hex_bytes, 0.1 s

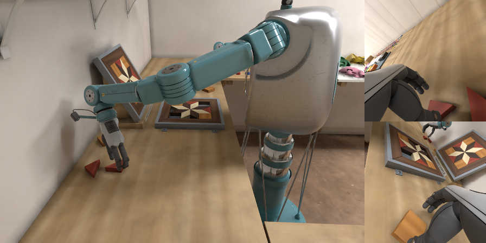R 152 474 1387, 0 100 0, -75 0 -66, 68, tips 15 5 124, 21 88 125, 4 88 125. L -217 475 624, 0 100 0, -62 0 78, 50, tips 15 -15 124, 21 -79 125, 4 -80 125. Base. Camera 519, 0 47 88, 100 0 0

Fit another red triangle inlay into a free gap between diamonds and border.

80080080080080080049F8008008008008008008008008007F081883780080080E79C800800800800800800800800800800800800
